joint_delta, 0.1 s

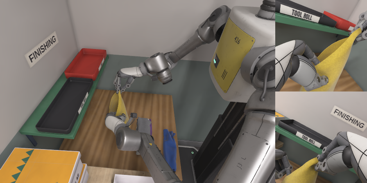R joints 30 22 -60 126 -15 -89 72, 551 0 371, 37 19 -91, 93 1 38, 0, tips 18 45 135, 25 56 136, 6 50 133, -11 51 131. L joints 32 52 -70 109 23 -8 96, 542 56 259, -19 -82 -54, -97 22 0, 3, tips 16 -37 134, 17 -65 135, 7 -47 80, -11 -43 71. Torso joints 937. Base. Camera 437 574 885, 3 -75 -66, -100 -8 4

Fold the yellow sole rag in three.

Rt503521492i497487495m501499500r500500500 L480489513486492501494500t500500500i500499500m500501500r500500500
